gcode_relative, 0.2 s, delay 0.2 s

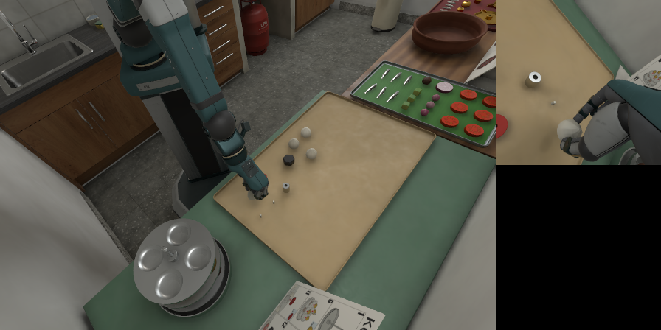R 544 216 74, -10 -17 -98, 84 52 -17, 14, tips 15 27 124, 15 68 125, 7 44 65. Camera 931 201 705, -61 3 -79, 23 96 -14

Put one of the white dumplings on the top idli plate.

G91 G1 X24.3 Y-24.4 Z29.4 A0.2 B-0.4 C-3.5 S0.1
